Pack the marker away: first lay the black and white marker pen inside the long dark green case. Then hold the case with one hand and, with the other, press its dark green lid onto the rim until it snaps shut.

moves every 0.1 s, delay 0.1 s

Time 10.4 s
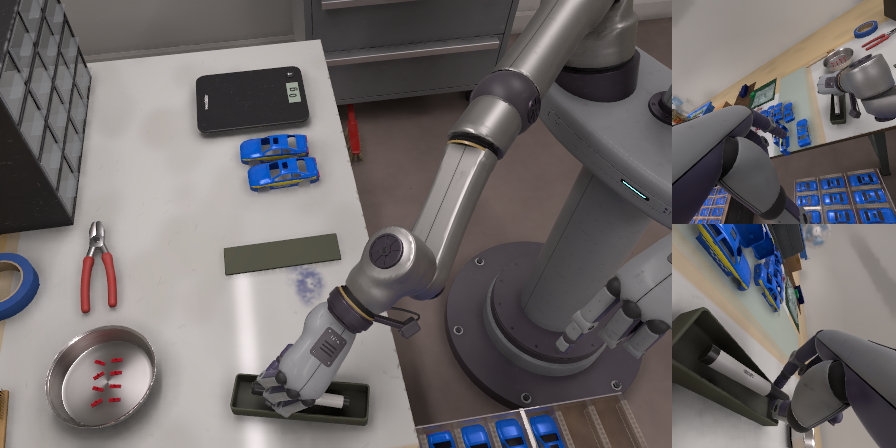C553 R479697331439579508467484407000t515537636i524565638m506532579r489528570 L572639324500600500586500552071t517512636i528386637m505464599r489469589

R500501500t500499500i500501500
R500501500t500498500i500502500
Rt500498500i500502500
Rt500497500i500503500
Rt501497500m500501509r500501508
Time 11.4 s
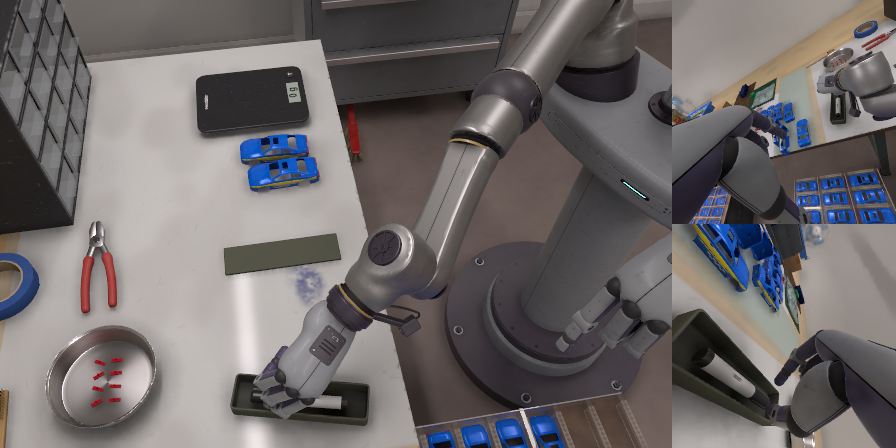C553 R479694331439579508467484407006t516530636i524571638m506535593r489530584 L572639324500600500586500552071t517512636i528386637m505464599r489469589

R501480501
R501487500r500500501
Rr500500501
R501501500500500499500
hold
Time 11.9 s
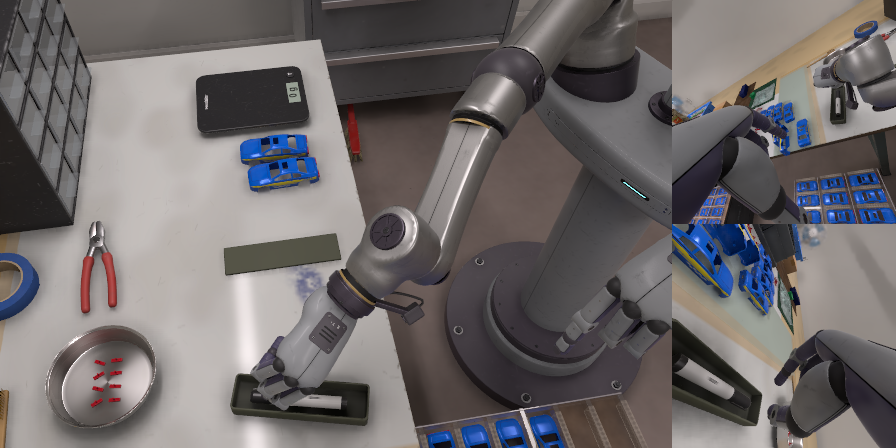C553 R479688331439579508467484407007t516530636i524572638m505536598r489530588 L572639324500600500586500552071t517512636i528386637m506464599r489469589

hold
R500500500i500501500
Rt500495502i500507502
Rt500483503i502520503
Rt500469501i503530501
Rt501466498i503531498
Rt500475496i502523496
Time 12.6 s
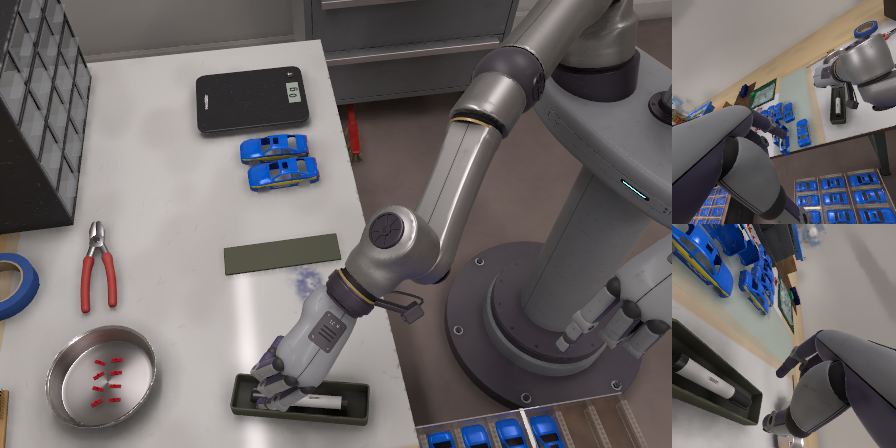C553 R479688331440579508467484407034t516513639i526592641m505536598r489530588 L572639324500600500586500552071t517512636i528386637m506464599r489469589

Rt500487497i501512498
hold
hold
hold
R499500510498498493500t501507501i500497501 L492507499499508499500t500497501i499506501
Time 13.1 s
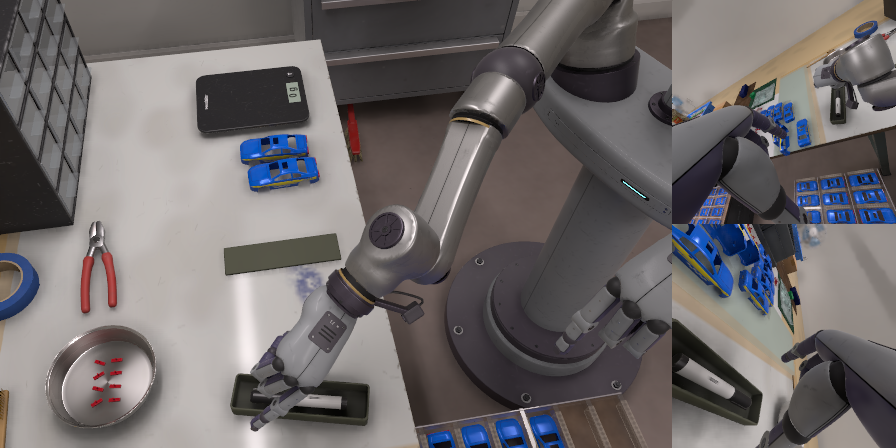C553 R479688331440579508467484407071t516488636i528614637m506536598r489530588 L572639324500600500586500552071t517512636i528386637m506464599r489469589

R498500521497496486500t500512501i499491501 L484514498498515498500t500492501i499511501
R497497525497496485500t500514501i499489501 L483515498498515498500t500489501i499514501
R500496523498497487500t500512500i499489500 L486512498499513499500t500488500i499512500
R498494524498497488500t500510497i499491499 L487510498499513499500t500489500i499509500
R499493524498497488500t500509491i499491496 L487509498499512499500t500496500i500503500
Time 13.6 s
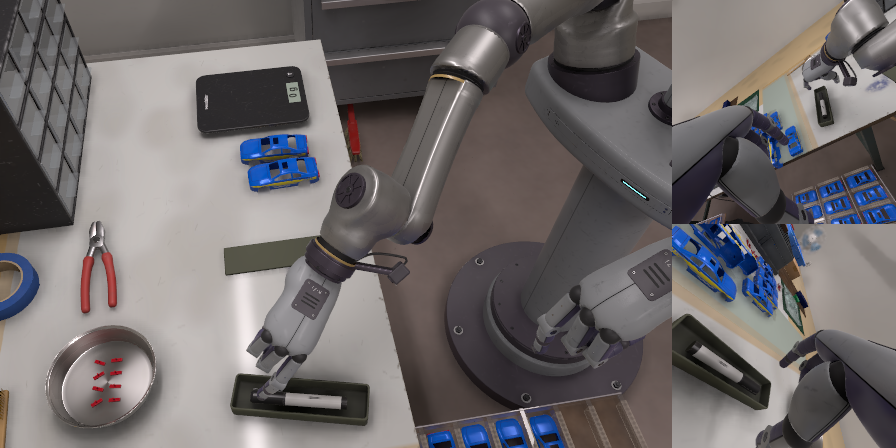C553 R479687340456590502469487406049t517503637i527602639m506536598r489530588 L566645324503600498595498532051t517501637i527401639m506464599r489469589

R500492525498497489500t500506491i499490489 L487509499499512499500t500495500i500502500
R501491526498496489500t500503492i500494492 L487510498499512500500t500490500i499509500m500501498r500500498
R501489535498495487500t500501501i500496498 L484512497499515501500t500499500i500501500m500500499r500500499
R502487543497493486500t500500499i500499498 L482514497499517501500t500487500i499513499m500501497r500501497
R501490548497492488500t502499498i500499497 L481515498499518502500t500502500i501496500m500499501r500500501
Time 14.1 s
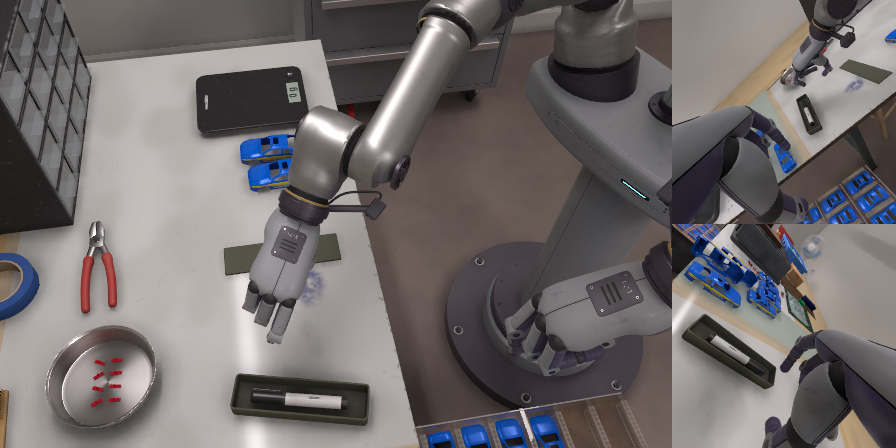C553 R479683355475597494473488404033t517513628i526590630m506536598r489530588 L558650322502600496600498508036t517490637i526410639m505464598r489469587

R502497549497492492500t500500497i500500497 L481515497499518503500
R502508548499492497500 L481515497499518504500
R502518546500492502500 L481516497499518504500
R503528540501492508500 L482517497499518505500
R503534534503493512500 L483518497498517506500t500501500
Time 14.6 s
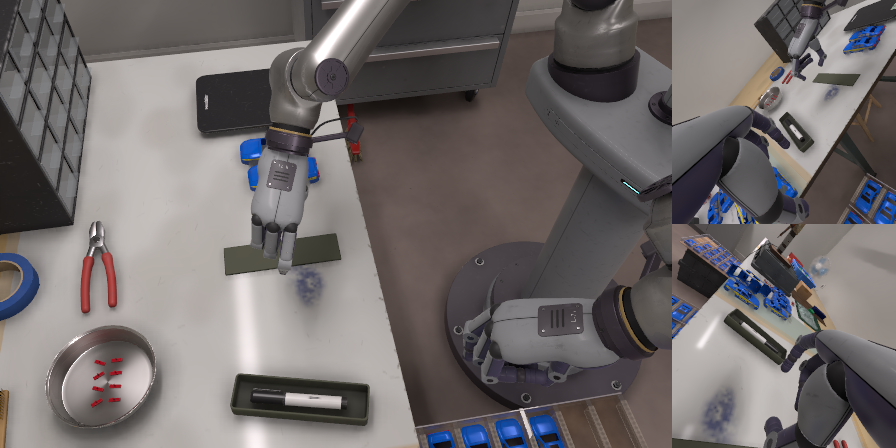C553 R480684380485598487486485402033t517513626i526589628m505536598r489530588 L547658321495600494596504474040t517491637i526406639m506463598r489469588

R503534526504493514500 L484519497497517507500
R503531518504493515500 L484519498497517507500
R503528511504494516500 L485519498497516508500
R503524506504495515500 L485520498497516508500
R501514503503497509500 L487520497496516509500
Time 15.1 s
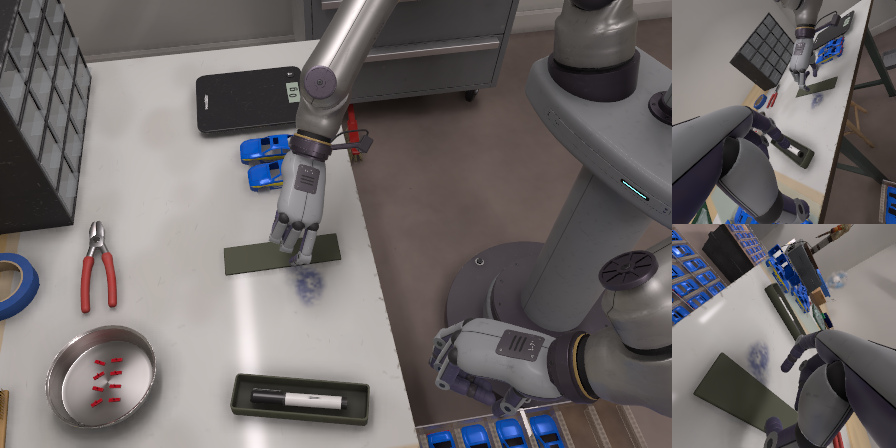C553 R481701393460591490501490401033t517513626i526589627m506536598r489530588 L537668320480598493582513444041t517492637i526406639m506463599r489469588

L487520498495516509500
L488519498495515509500
L488519499495514509500
L489519498495514509500
L490518498494515509500
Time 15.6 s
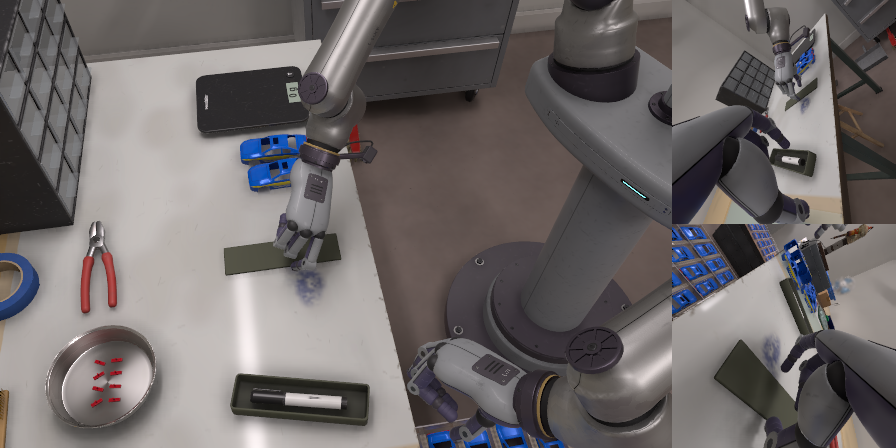C553 R481704394454588492504493400033t517513626i526589627m506536598r489530588 L529679319462592493559519422041t517492637i526406639m506463599r489469588

L490516499494514510500
L491516499493514510500
L491515499493514509500
L492514499492514509500
L493512499492513509500
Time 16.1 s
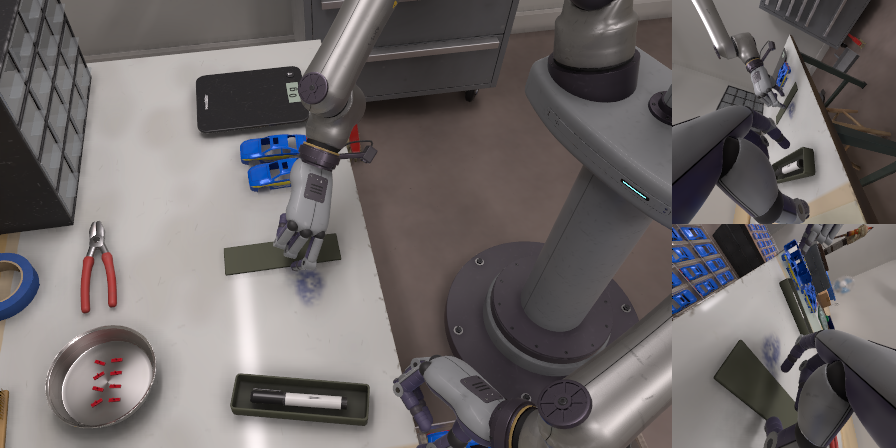C553 R481704394454588492505493400033t517513626i526589627m506536598r489530588 L523687318444583496532516407041t517492637i526406639m506463599r489469588

L493511499493513508500
L496507499495508505500
hold
hold
hold
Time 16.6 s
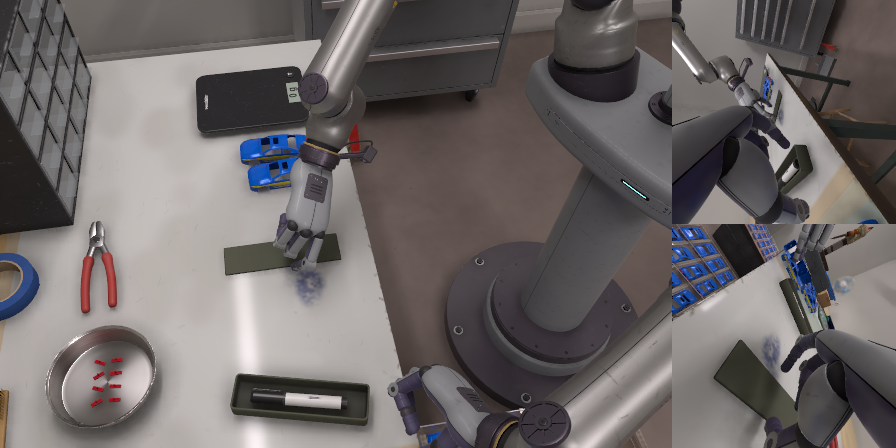C553 R481704394454588492505493400033t517513626i526589627m505536598r489530588 L520692318435576498513509401041t517492637i526406639m505463599r489469588

hold
R500501500
R499503500
R498504500
R499504499
R500504500
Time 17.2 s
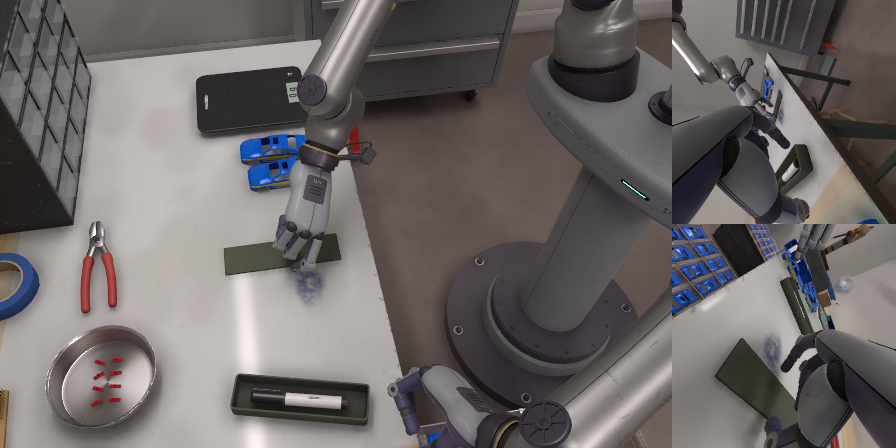C553 R480705394454588492504493400033t517513626i526589627m506536598r489530588 L520691318435576498514509401041t517492637i526406639m506463599r489469588

R500504500
R499505500
R500505500
R500500500
Rt501499501
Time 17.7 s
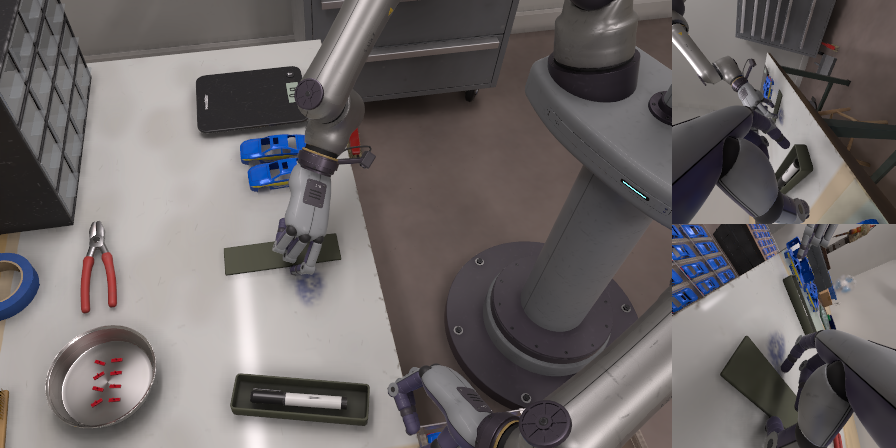C553 R480707394454588492504493400032t516514625i526589627m506536598r489530588 L520691318435576498514509401041t517492637i526406639m506463599r489469588

hold
hold
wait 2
R499505500
R499509500t501502495i500497494
R500509500t501505492i500495490
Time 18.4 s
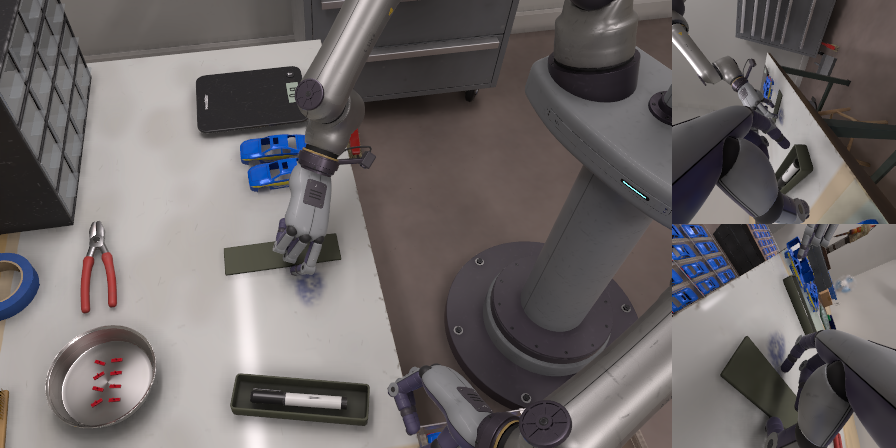C553 R480707394453588492504493400032t516513625i526589627m505536598r489530588 L520691318435576498514509401041t517492637i526406639m505463599r489469588

R500508500500500500500t502506493i500495490
Rt502506495i500495492
Rt501505497i500495496
Rt500501500i500499500
Rt500502500i500497501m500500499r500500498
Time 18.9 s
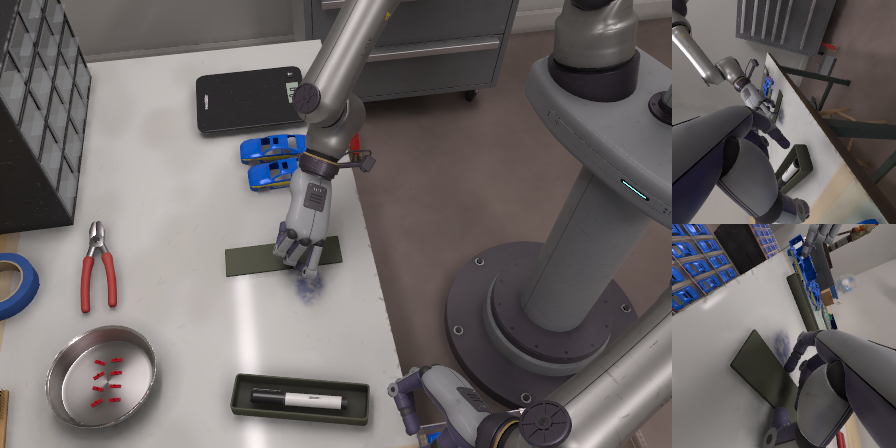C553 R480709394453588492504493400021t517521616i526582615m506536598r489530588 L520691318435576498514509401041t517492637i526406639m505463599r489469588

Rt500503500i500497500m500498496r500499495
Rt500505499i500496498m500498495
Ri500496497m500498495r500499495
Rt501506498i500495497m500498495r500499495
Ri500494497m500498495r500499495
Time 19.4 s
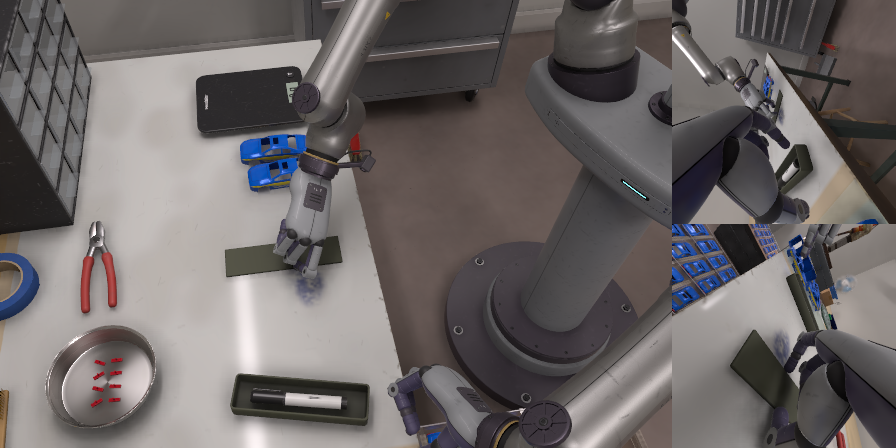C553 R480709394453588492504493400020t517521616i526582615m505534592r489529582 L520691318435576498514509401041t517492637i526406639m506463599r489469588

Rt501507498i500493497m500498495r500499495
R500499499500500499500i499492497m500499495r500499495
R500490497499501496500t500508498m500499496r500499495
R500480493498503492500i499491496m500500496r500500495
R501473485498504489500m500500496r500500496
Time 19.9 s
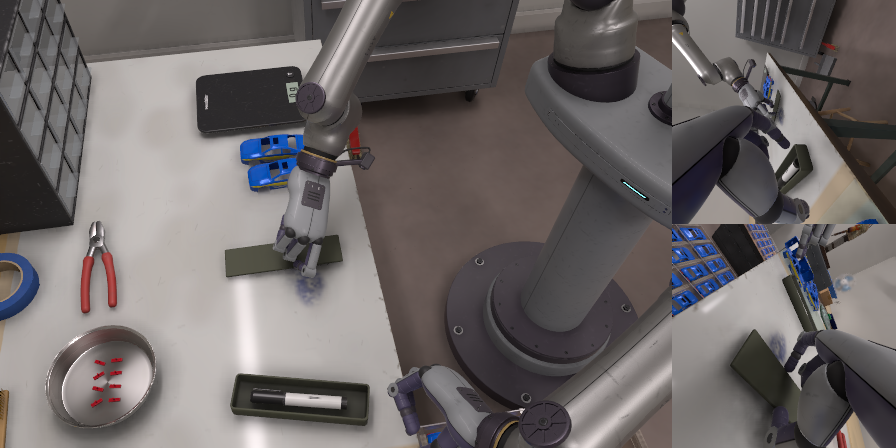C553 R480706393457590491503492400018t517522616i526583615m505531585r489528574 L520691318435576498514509401041t517492637i526406639m505463599r489469588

R502471476498504488500
R503473469499504489500t501508498m500500496
R504479466499504491500
R505484462499504494500
R505488461500504496500
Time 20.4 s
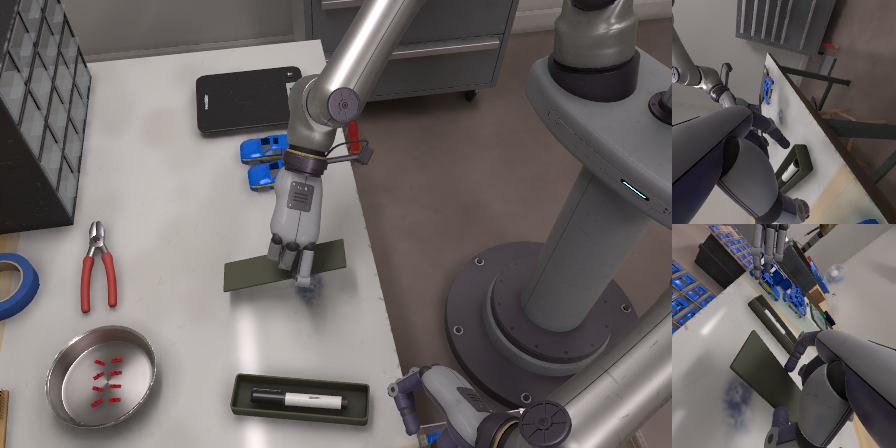C553 R483693377475596490494489401018t516522617i526583614m506532579r489528571 L520691318435576498514509401041t517492637i526406639m505463599r489469588

R506492459500503497500
R506495459500503499500
R507500458500503501500
R507503458501504503500
R507507459501504504500
